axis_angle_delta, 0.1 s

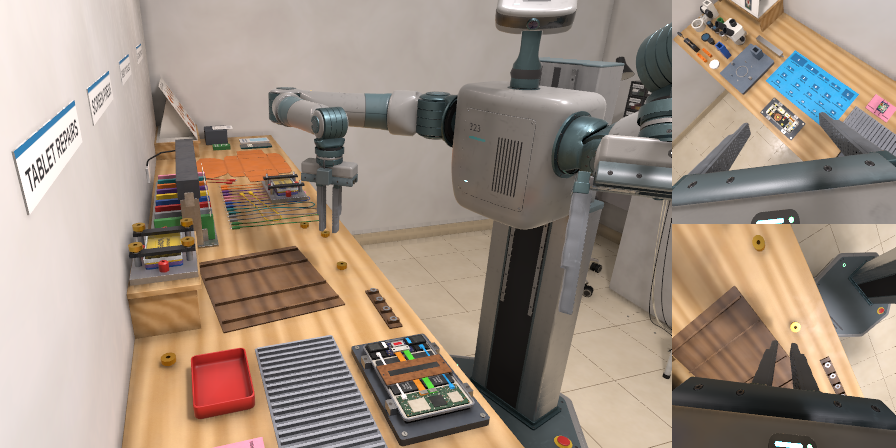R 406 -251 876, 0 -1 -100, -58 81 -1, 23. L 577 539 1103, 41 25 -88, 52 -85 0, 128. Base. Camera 1042 697 1361, -53 -76 -39, -82 57 1

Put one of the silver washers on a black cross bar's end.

right position: -0.8 7.1 -0.1; rotation: -0.01 0.01 1.00 5.5
left position: 0.0 0.0 0.0
base: 0.0 0.0 0.0
